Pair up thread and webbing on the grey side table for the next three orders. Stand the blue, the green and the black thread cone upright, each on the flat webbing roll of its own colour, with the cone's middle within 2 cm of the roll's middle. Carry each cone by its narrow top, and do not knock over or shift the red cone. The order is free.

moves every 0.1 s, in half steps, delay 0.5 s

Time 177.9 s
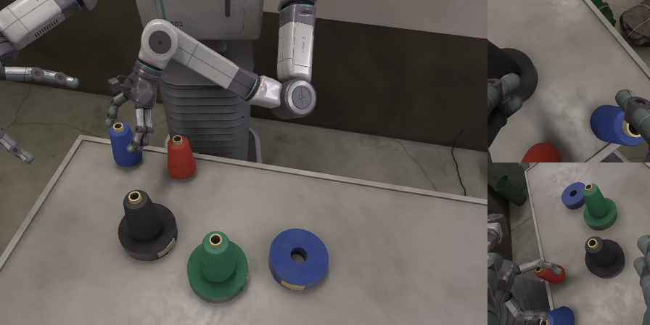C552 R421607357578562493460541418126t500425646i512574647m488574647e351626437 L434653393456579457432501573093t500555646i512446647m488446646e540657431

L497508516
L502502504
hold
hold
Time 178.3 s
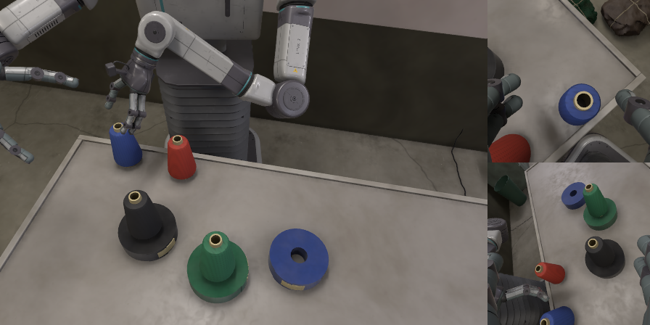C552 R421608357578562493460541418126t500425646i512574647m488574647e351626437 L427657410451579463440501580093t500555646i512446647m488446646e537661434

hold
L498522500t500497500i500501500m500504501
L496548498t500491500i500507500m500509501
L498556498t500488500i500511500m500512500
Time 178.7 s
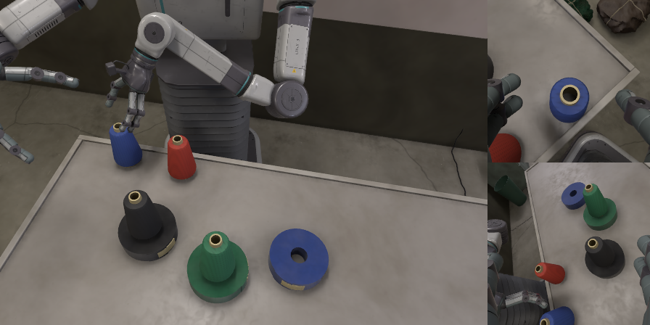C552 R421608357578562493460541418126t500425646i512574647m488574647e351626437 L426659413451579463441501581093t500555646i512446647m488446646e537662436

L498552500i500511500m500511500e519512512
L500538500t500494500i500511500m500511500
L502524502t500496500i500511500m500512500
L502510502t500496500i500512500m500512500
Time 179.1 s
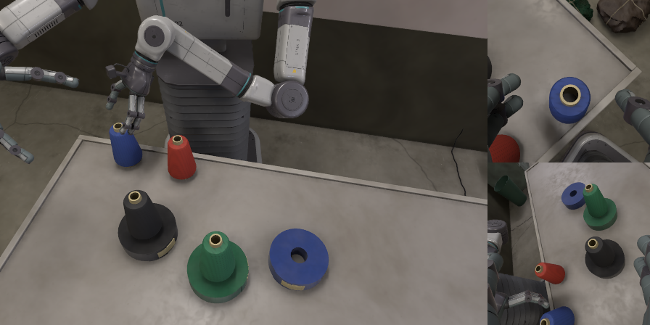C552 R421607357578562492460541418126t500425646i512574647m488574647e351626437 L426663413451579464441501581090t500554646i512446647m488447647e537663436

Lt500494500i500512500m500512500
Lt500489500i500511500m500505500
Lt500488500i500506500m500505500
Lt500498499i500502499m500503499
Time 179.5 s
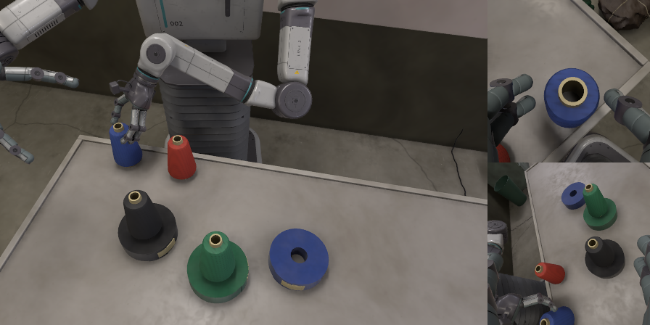C552 R421607357578562493460541418126t500425646i512574647m488574647e351626437 L425673412451579463441501581067t500543646i512459647m488461647e541666439

Lt500494499i500507498m500509498
L502496502t500489497i500512496m500514496
L500480498t500485497i500512497
L501464492500498502500t500484497i500512497m500513497
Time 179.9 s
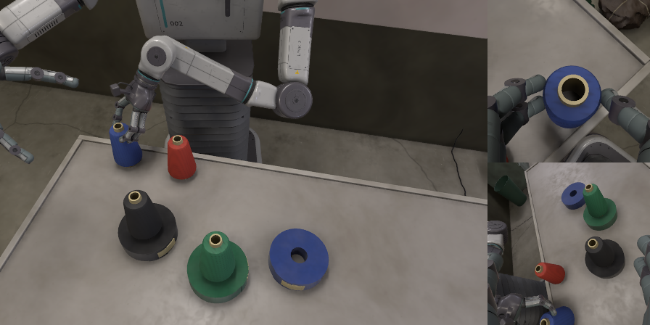C552 R421607357578562492460541418126t500425646i512574647m488574647e351626437 L425674412451579463441501581051t500538646i512470647m488470647e541666440

L504450474500494502500i500511498
L509448461500492500500
L512454453500490500500e492476475
L513470459500492500500
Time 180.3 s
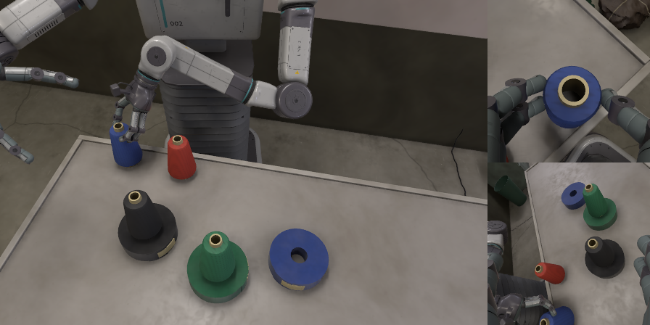C552 R421608357578562493460541418126t500425646i512574647m488574647e351626437 L425674412451579464441501581049t500538646i512472646m488472647e541666440

L510484475
L506494495500498500500
L502496502
hold
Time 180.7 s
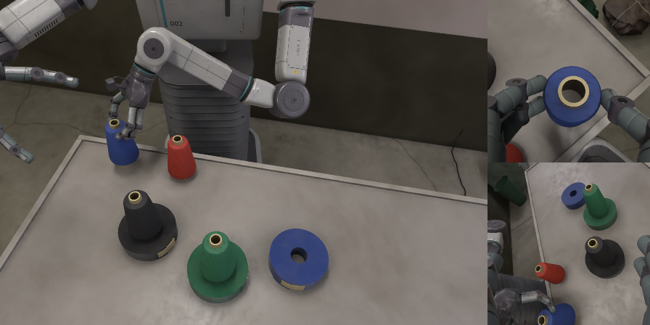C552 R421607357578562492460541418126t500425646i512574647m488574647e351626437 L426664406452579462438501578049t500538646i512472647m488472647e538664437

L504496498
L513492483498496500500
L525486464500490500500
L545484446500486502500
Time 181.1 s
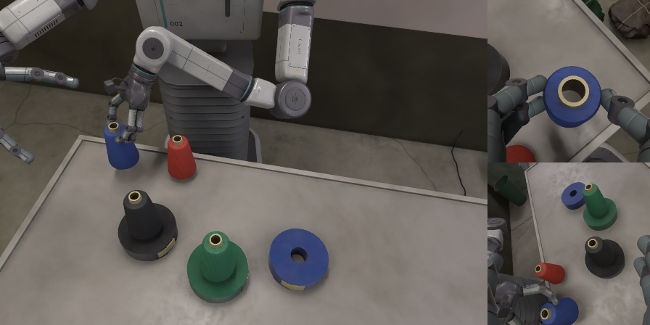C552 R421608357578562493460541418126t500425646i512574647m488574647e351626437 L428662401454579460435500576049t500538646i512472647m488472647e538661435

L562484437500484502500e537492493
L580486436498480500500e549492494
L591486441498478500500e552496498
L599488448500478500500e558500507
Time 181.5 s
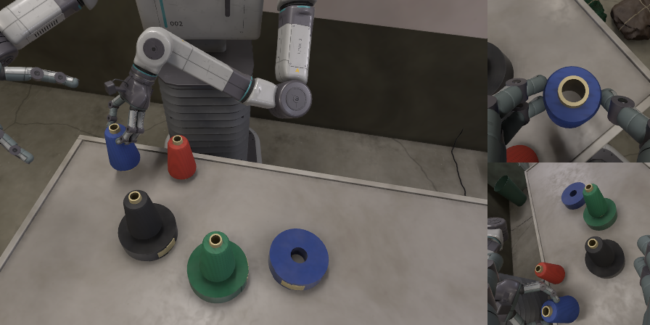C552 R421607357578562492460541418126t500425646i512574647m488574647e351626437 L429661399454579459434501575049t500538646i512472647m488472647e539661434

L604488453500478500500e561500511
L606488459500480500500e561498513
L606490463500480500500e561498517
L608490461500478500500e559496519
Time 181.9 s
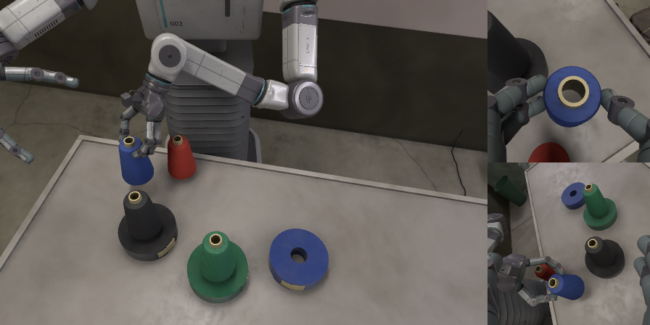C552 R421608357578562493460541418126t500425646i512574647m488574647e351626437 L443659385460579453425501566049t500538646i512472647m488472647e546660433

L606490463498478500500e557494519
L605492465500478500500e555494519
L608492463500478500500e554492521
L608490461500478500500e550490520
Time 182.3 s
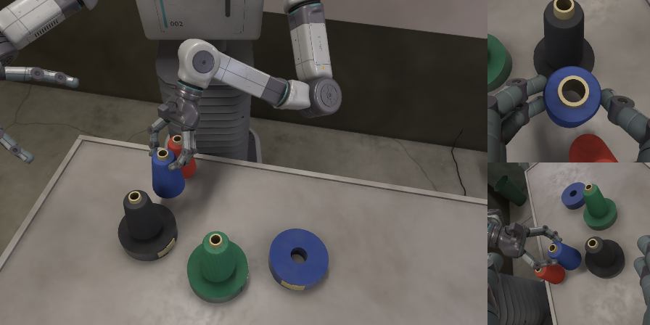C552 R421608357578562492460541418126t500425646i512574647m488574647e351626437 L465657375467579448416500554049t500538646i512472647m488472647e559660436

L606492461500478500500e546490520
L604494457498478498500e541488517
L602494452498478498500e537486513
L601494448500478500500e531484509
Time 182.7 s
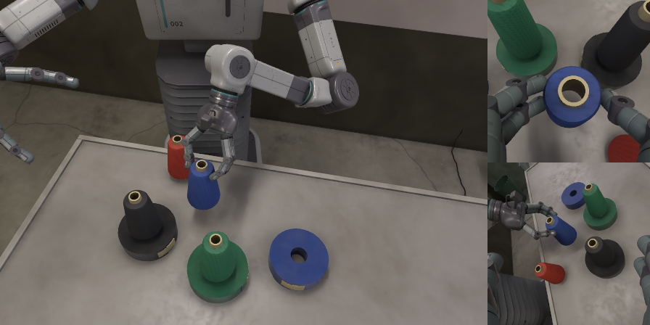C552 R421608357578562493460541418126t500425646i512574647m488574647e351626437 L487656367475579443408500540049t500538646i512472647m488472647e572659441

L597496446500478500500e524484506
L589500443500480500500e516486501
L581504445498482500500e510488497
L564510453498484500500e506492497
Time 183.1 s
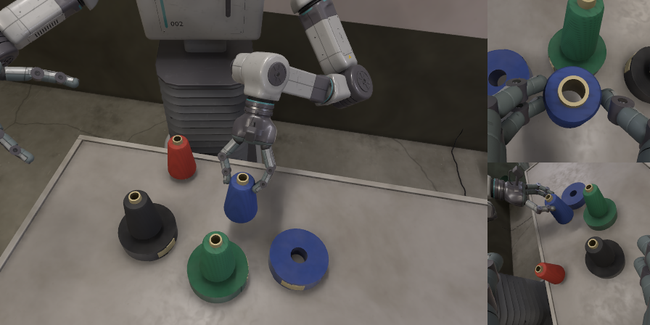C552 R421607357578562492460541418126t500425646i512574647m488574647e351626437 L510655358485579440403501525049t500538646i512472647m488472647e582657445

L554514458498486500500
L537520471500490500500
L526524480500494500500
L513522491500496500500
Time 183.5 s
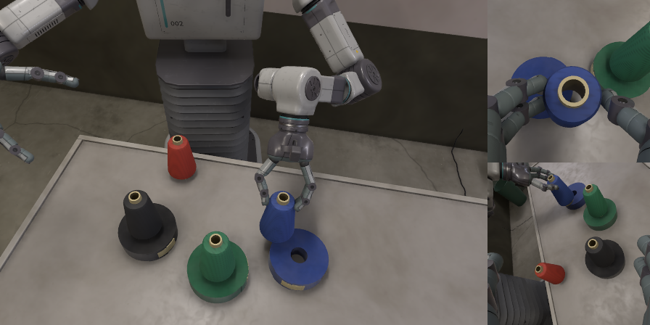C552 R421607357578562492460541418126t500425646i512574647m488574647e351626437 L530656346494579439401500510049t500538646i512472647m488472647e588654447

L506518497
hold
L502500502498500500500
hold
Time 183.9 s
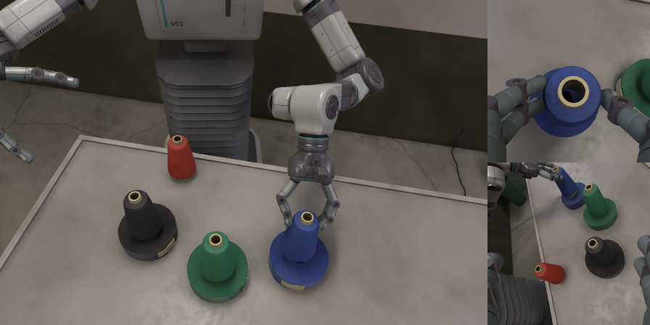C552 R421607357578562492460541418126t500425646i512574647m488574647e350626437 L540660338499579439400500501049t500538646i512472647m488472647e589653447

hold
hold
hold
hold
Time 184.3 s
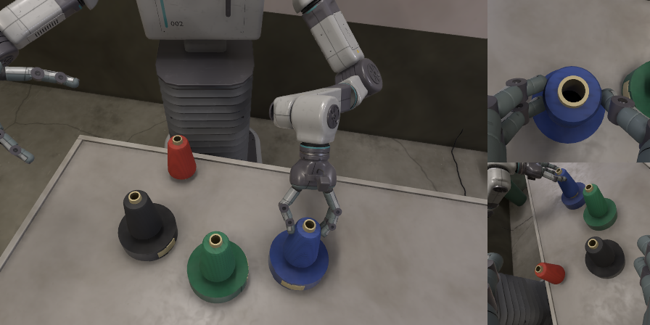C552 R421607357578562492460541418126t500425646i512574647m488574647e350626437 L541663336500579438400500500049t500538646i512472647m488472647e588654448

L500500504
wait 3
Lt500492499i500506499m500506499
L500498502t500501500i500501500m500501500
Li500499500m500499500
Lt500501500i500498500m500498500
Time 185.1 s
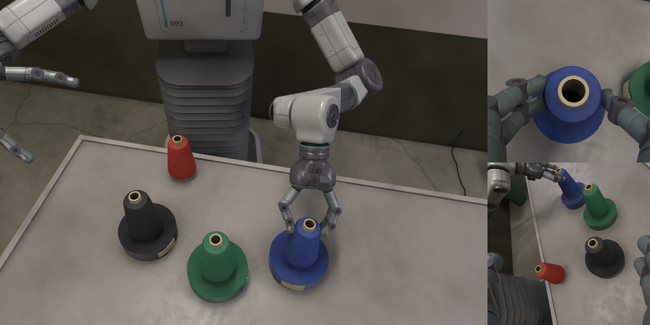C552 R421607357578562492460541418126t500425646i512574647m488574647e351626437 L541663337500578438400500500049t500538646i512472647m488472647e588654448

L502498502t500501500i500497500m500497500
Lt500502500i500497500m500497500
Lt500509500i500486500m500488500
L502488502t500513500i500483500m500483500
L502470502t500516500i500480500m500480500
L501450506
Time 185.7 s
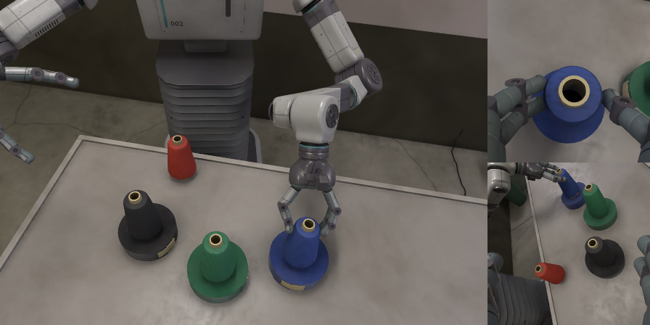C552 R421608357578562493460541418126t500425646i512574647m488574647e351626437 L541664337500578438400500500053t500540646i512470647m488470647e588654448

L501432510t500505499i500492499m500492499e502478478
L500424524t500499499e506476480
L500428544t500498500e511482493
L501438560m500499500
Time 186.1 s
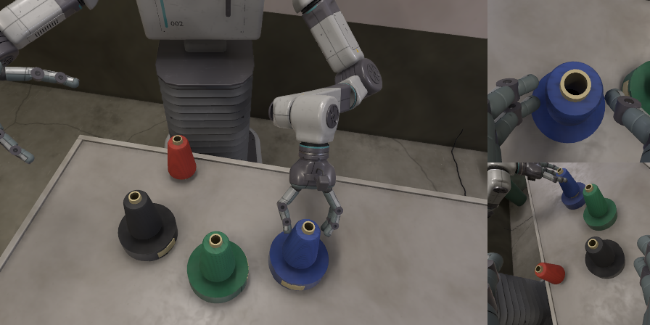C552 R421607357578562493460541418126t500425646i512574647m488574647e351626437 L541663337500579438400500500070t500547646i512460647m488461647e588654448

L502450568
L502464566
L501474556
L503482538
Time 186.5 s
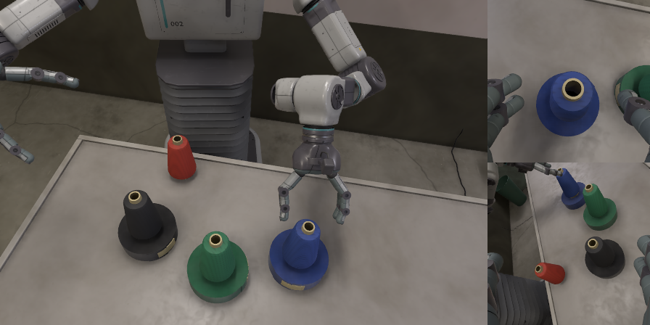C552 R421608357578562493460541418126t500425646i512574647m488574647e350626437 L541651339501578438400500500093t500557645i512447647m488447647e589651445

L502492520
hold
hold
L500496500
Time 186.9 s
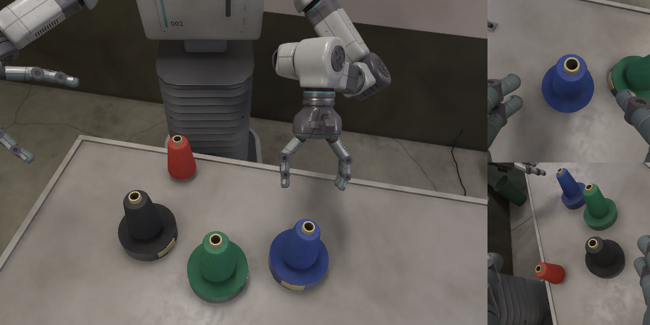C552 R421607357578562492460541418126t500425646i512574647m488574647e350626437 L541641352500578438400500500093t500556646i512446646m488446646e593650448

hold
hold
hold
hold
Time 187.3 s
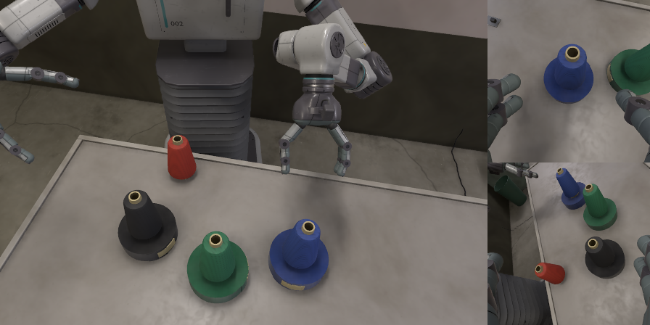C552 R421607357578562493460541418126t500425646i512574647m488574647e351626437 L541639357500578438400500500093t500556646i512446646m488446646e594650449

hold
hold
hold
hold
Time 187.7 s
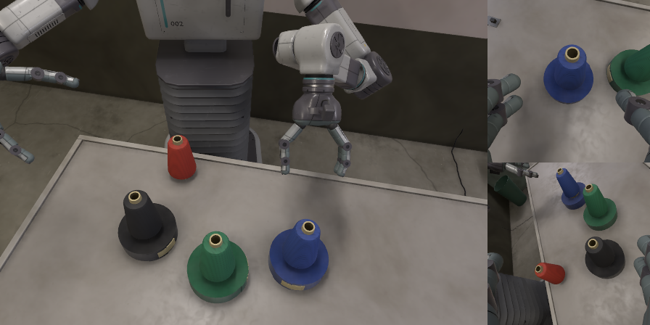C552 R421607357578562493460541418126t500425646i512574647m488574647e351626437 L541639357500578438400500500093t500556646i512446646m488446646e594650449

hold
hold
hold
hold
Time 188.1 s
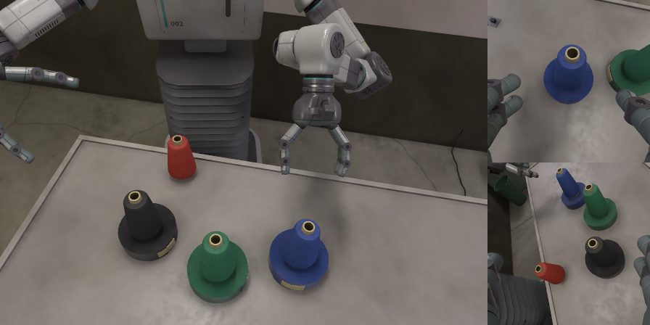C552 R421607357578562493460541418126t500425646i512574647m488574647e351626437 L541639357500578438400500500093t500556646i512446646m488446646e594650449

hold
hold
hold
hold
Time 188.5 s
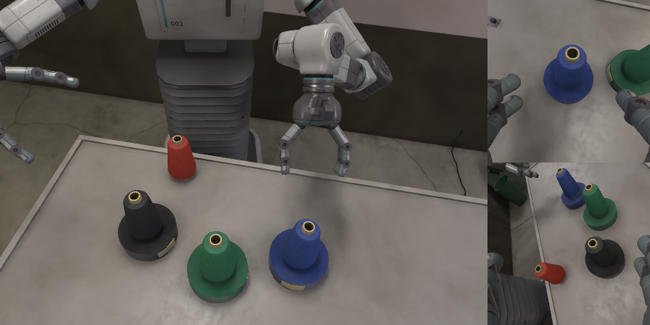C552 R421607357578562493460541418126t500425646i512574647m488574647e351626437 L541639357500578438400500500093t500556646i512446646m488446646e594650449

done
